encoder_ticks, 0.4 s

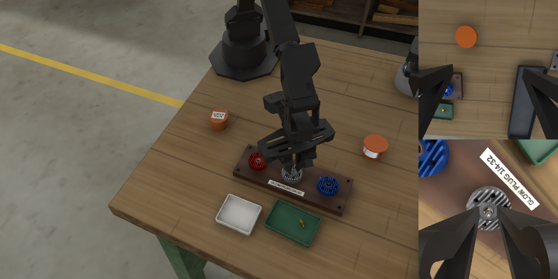R joints 38 24 90 0 66 170, 415 -195 900, -1 0 -100, 73 -68 -1, 17. L joints 62 36 38 4 106 63, 285 11 1069, -6 -3 -100, 1 100 -3, 66. Camera 853 -95 1557, -52 -36 -78, -46 88 -10
2477,2321,3076,2052,2798,3986,17,2756,2455,2477,2097,3260,2763,66

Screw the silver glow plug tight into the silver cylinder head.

2477,2321,3076,2051,2798,3712,16,2756,2455,2477,2097,3260,2763,66
